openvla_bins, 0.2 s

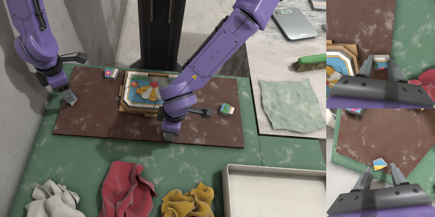R -318 -56 730, -4 47 88, 54 76 -38, 54. L 25 70 718, -5 48 88, -23 85 -47, 44. Camera 704, 5 -47 -88

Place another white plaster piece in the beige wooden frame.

128 128 128 128 128 128 146 128 122 119 128 128 127 94
